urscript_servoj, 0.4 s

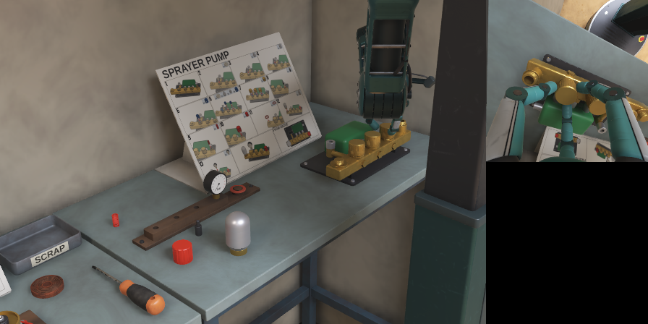R joints 49 10 96 -27 -77 -137, 312 -336 84, -1 1 -100, 4 100 1, 38, tips 0 -28 152, 23 13 152, -24 14 152. Torso joints 811. Base. Camera -556 896 707, 68 -59 -44, -67 -74 -3
servoj([0.8485, 0.1815, 1.6716, -0.4737, -1.3468, -2.3910])
rq_move(190)
set_thumb([0.000, -0.028, 0.152])
set_index([0.023, 0.013, 0.152])
set_middle([-0.024, 0.014, 0.152])
set_torso([0.811])
set_base([0.000, 0.000, 0.0000])

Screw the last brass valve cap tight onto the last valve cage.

servoj([0.9222, 0.1349, 1.7320, -0.1768, -1.1948, -2.8800])
rq_move(226)
set_thumb([0.000, -0.005, 0.142])
set_index([-0.004, -0.002, 0.137])
set_middle([0.003, -0.001, 0.137])
set_base([0.000, 0.000, 0.0002])
